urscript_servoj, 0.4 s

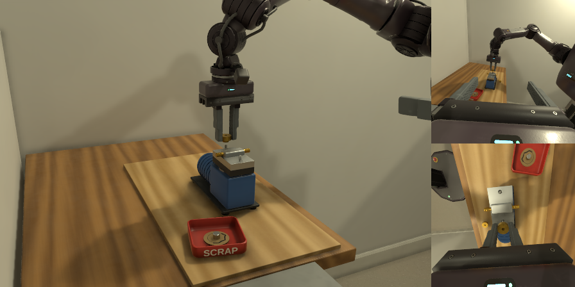R joints 123 34 -134 80 -71 31 -136, 569 -282 162, -1 0 -100, 100 -5 -1, 23. L joints 56 61 -37 90 -65 58 -130, 513 173 334, -3 -99 -10, -100 2 7, 110. Torso joints 730. Base. Camera 963 470 434, -42 -85 -33, -90 44 1
servoj([2.1457, 0.5906, -2.3426, 1.3951, -1.2347, 0.5378, -2.3822]) # right
rq_move(201) # right
servoj([0.9821, 1.0596, -0.6456, 1.5680, -1.1284, 1.0202, -2.2684]) # left
rq_move(0) # left
set_torso([0.730])
set_base([0.000, 0.000, 0.0000])

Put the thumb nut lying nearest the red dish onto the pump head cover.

servoj([2.1247, 0.5889, -2.3393, 1.3949, -1.2186, 0.5241, -2.3723]) # right
rq_move(222) # right
set_base([0.000, 0.000, 0.0002])
